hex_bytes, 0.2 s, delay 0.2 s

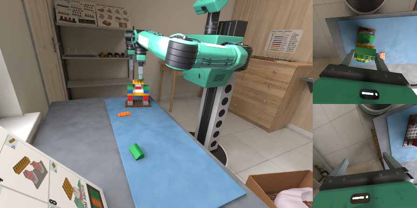R -177 209 1137, -1 100 1, 24 1 -97, 110. L -82 210 875, 0 100 0, 17 0 -99, 62. Base. Camera 401, 3 40 91, 100 -6 0

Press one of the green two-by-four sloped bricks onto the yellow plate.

80080080080080080000080580782E8008008008A0800800800
